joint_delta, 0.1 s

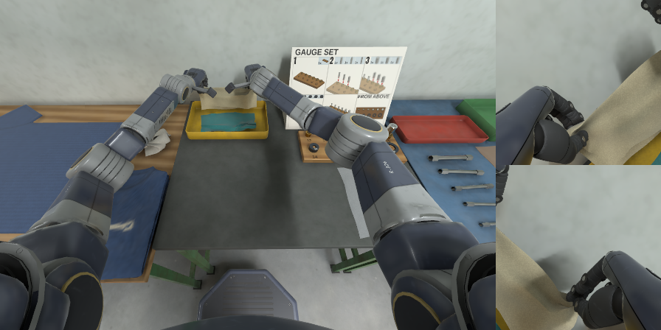R joints -2 79 -80 30 29 -30 48, 818 -10 134, 47 0 -88, 86 19 47, 0, tips 11 47 120, 22 48 125, 4 59 125, -13 47 122, -28 61 109. L joints 19 69 -63 40 38 -27 15, 819 184 118, 48 0 -88, -86 19 -47, 0, tips 17 -44 121, 21 -58 126, 5 -55 124, -13 -52 122, -27 -54 109. Torso joints 571. Base. Head 0 54. Camera 109 1 582, 58 0 -82, 0 -100 0

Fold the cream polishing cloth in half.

R504499500507497497503500t507515493i497484493m500494497r500500500l500500500 L501498500505494498505500t501486494i499514495m500504498l500500500
